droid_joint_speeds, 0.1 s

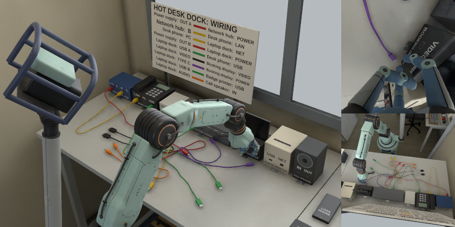R joints 7 19 82 -2 48 2, 616 -85 51, 30 -9 -95, 94 -11 31, 31, tips 0 29 102, 20 10 147, -15 12 148. Torso joints 41. Base. Camera -501 -759 1179, 59 56 -58, 65 -76 -7

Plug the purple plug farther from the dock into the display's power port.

[0.07, 0.26, -0.61, 0.10, 0.86, 0.75, 0.78, 0.000, 0.000, 0.000, 0.000, 0.000, 0.000, 0.000, 0.000, 0.000, 0.000, 0.000, 0.000, 0.00]
